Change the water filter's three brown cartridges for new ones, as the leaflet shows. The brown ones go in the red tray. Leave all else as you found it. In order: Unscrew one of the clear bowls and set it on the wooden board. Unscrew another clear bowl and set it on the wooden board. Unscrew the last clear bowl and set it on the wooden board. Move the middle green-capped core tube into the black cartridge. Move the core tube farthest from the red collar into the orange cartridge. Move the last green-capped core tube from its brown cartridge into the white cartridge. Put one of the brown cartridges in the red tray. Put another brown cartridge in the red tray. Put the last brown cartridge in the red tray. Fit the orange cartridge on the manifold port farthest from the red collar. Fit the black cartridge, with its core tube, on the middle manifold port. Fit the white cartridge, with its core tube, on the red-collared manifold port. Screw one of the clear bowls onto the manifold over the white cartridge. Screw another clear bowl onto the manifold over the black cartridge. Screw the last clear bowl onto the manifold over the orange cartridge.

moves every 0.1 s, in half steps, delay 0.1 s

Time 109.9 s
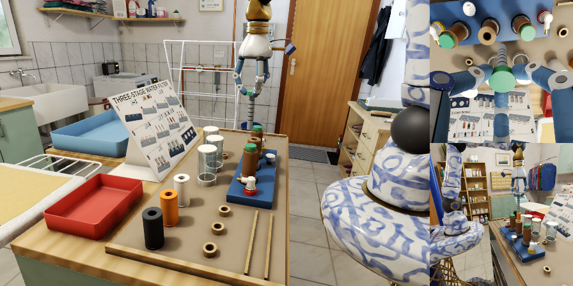C522 R523529426500600500424500435026t500480646i519511646m481511646e589457380

R433516414500484500500
R435520415499484502500
R432520416499484502500
R433520414497484501500
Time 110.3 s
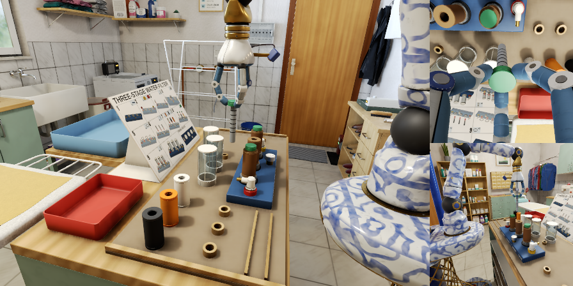C522 R511533410500600501432501427026t500480646i519511646m481511646e584459376

R432522416497484501500
R434522417499484502500
R434522417499484502500
R435522415499484502500
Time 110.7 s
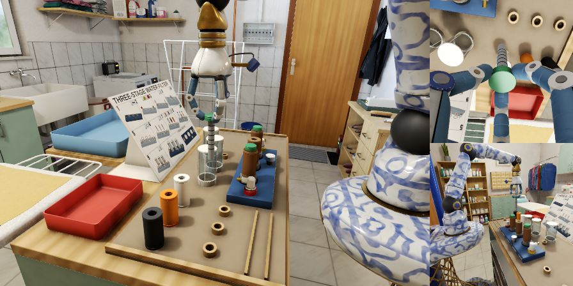C522 R496537392501600500441501419026t500480646i519511646m481511646e574464370

R434522417499484502500e449538464
R434520417499484502500
R435520420499486502500
R439520425499486502500
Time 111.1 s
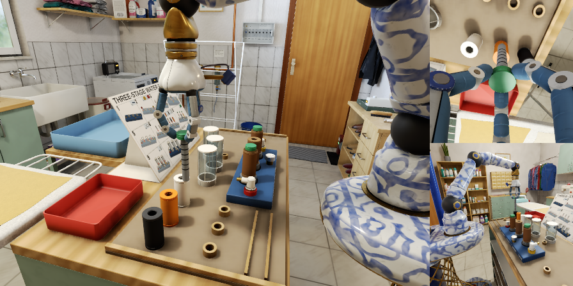C522 R482542373501600500451501413026t500480646i519511645m481511646e562472363

R453516441499484502500
R469510462499484502500
R485504482
hold
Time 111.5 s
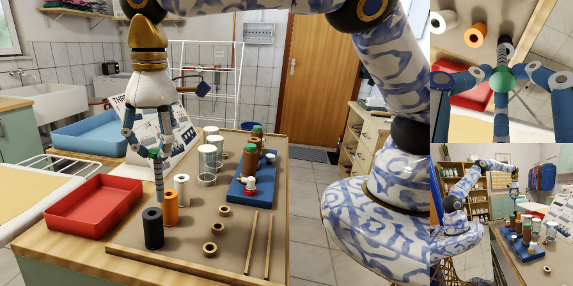C522 R472545360501600501462501407026t500480646i519511645m481511646e552482359

hold
hold
hold
R494506499499498502500
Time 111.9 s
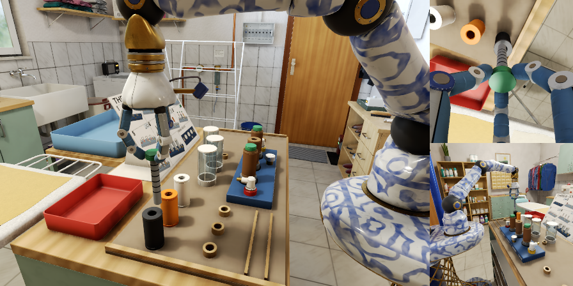C522 R471545359500600500462500407026t500480646i519511645m481511646e553482359

R490514497
R489518496501500503500
R491514495
R495508497
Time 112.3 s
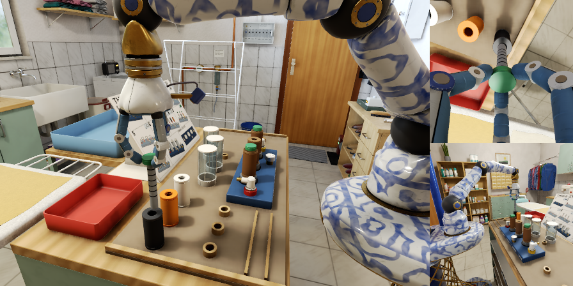C522 R469548358499600500463500407026t500480646i519511645m481511646e551484358

hold
hold
hold
R502508501
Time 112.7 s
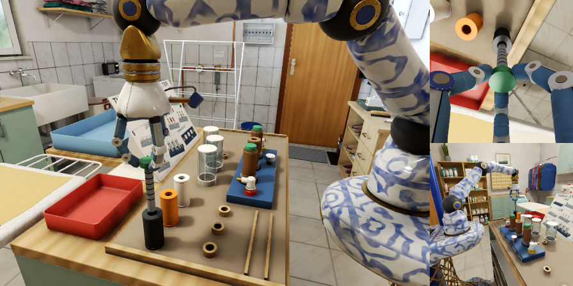C522 R469549358498600500463500407026t500480646i519511645m481511646e551484358

R502516501
R500520500
R500526500
R500540500
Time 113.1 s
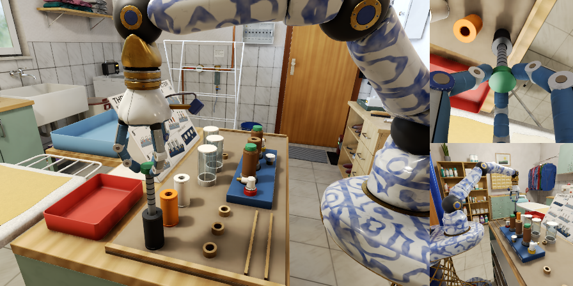C522 R469554358498600500463500407026t500480646i519511645m481511646e551484358

R500554500
R502564501e493512487
R502564501
R501552498
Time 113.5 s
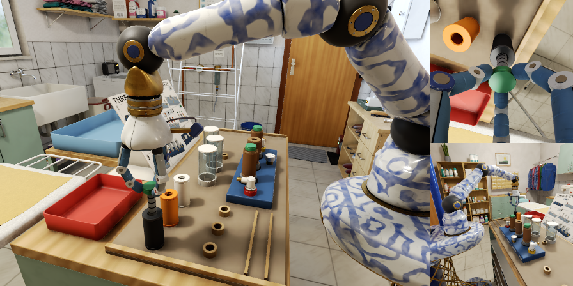C522 R469567358499600500463500407026t500480646i519511645m481511646e549487356

R500536500
R502518501
hold
R500502500
